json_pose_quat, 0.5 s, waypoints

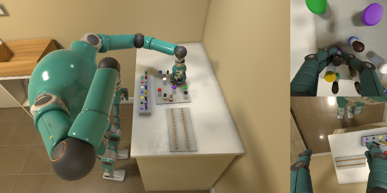R 278 -142 1078, 0 0 -100, 0 100 0, 126, tips 0 -75 146, 12 74 147, -12 74 147. L 546 301 834, 0 0 -100, -99 -13 0, 9, tips 0 15 145, 12 -11 146, -12 -13 146. Base. Camera 468 -575 1670, -12 65 -75, 99 10 -7
{"right": {"position": [0.278, -0.142, 1.078], "rotation": [0.002, 0.000, -1.000, 0.001], "gripper": 0.126, "thumb": [0.000, -0.075, 0.146], "index": [0.012, 0.074, 0.147], "middle": [-0.012, 0.074, 0.147]}, "left": {"position": [0.546, 0.301, 0.834], "rotation": [0.003, -0.753, 0.658, 0.000], "gripper": 0.009, "thumb": [0.000, 0.015, 0.145], "index": [0.012, -0.011, 0.146], "middle": [-0.012, -0.013, 0.146]}, "base": [0.000, 0.000, 0.000]}

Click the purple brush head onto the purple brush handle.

{"right": {"rotation": [0.000, 0.000, -1.000, 0.000]}, "left": {"position": [0.520, 0.268, 0.914], "rotation": [0.005, -0.723, 0.691, -0.003], "gripper": 0.000, "thumb": [0.000, -0.003, 0.137], "index": [0.012, 0.003, 0.140], "middle": [-0.012, 0.002, 0.140]}}
